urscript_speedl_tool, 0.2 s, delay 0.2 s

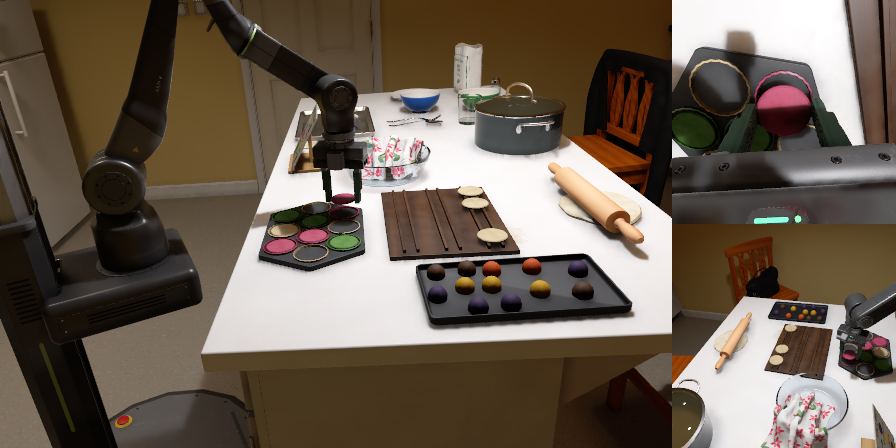R -17 450 1108, 0 100 -1, 96 0 -28, 55. Base. Camera 503, -3 42 91, 100 7 0

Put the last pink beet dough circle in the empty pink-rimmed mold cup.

speedl(in_tool([-0.005, -0.004, 0.048, 0.00, 0.00, 0.00]), a=5)
rq_move(127)
set_base([0.000, 0.000, 0.00])
